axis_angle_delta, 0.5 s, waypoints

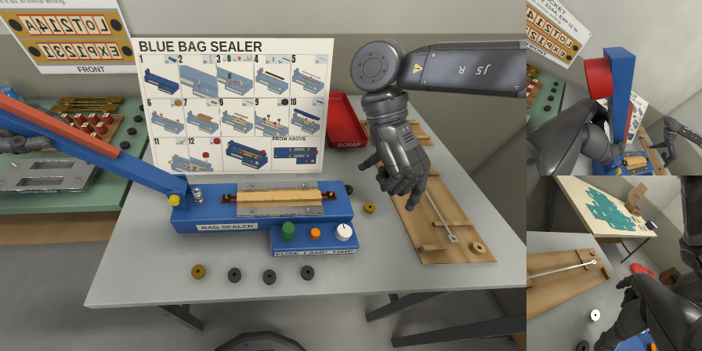R 419 -269 95, 0 0 -100, -89 -46 -1, 70, tips 15 -12 123, 15 103 124, 6 43 75, -10 40 66, -22 39 59. L 432 269 243, -3 -99 -17, -100 3 0, 16, tips 15 -25 124, 15 -66 126, 6 -45 62, -10 -43 55, -22 -41 51. Base. Head -4 40. Camera 166 -5 447, 64 -5 -77, -7 -100 1

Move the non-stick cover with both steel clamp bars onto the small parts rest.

right position: 0.0 4.3 0.8; rotation: -0.02 0.07 -1.00 7.5; gripper: 3.6; thumb: 0.0 2.2 -0.9; index: 0.1 -2.9 -1.7; middle: 0.0 0.0 -0.1; ring: 0.0 0.0 0.0; little: 0.1 0.0 0.0
left position: 0.0 0.0 0.0; gripper: 0.1; thumb: 0.3 -1.5 -0.4; index: 0.2 1.6 -0.4; middle: 0.0 0.0 0.0; ring: 0.0 0.0 0.0; little: 0.0 0.0 0.0
base: 0.0 0.0 0.0
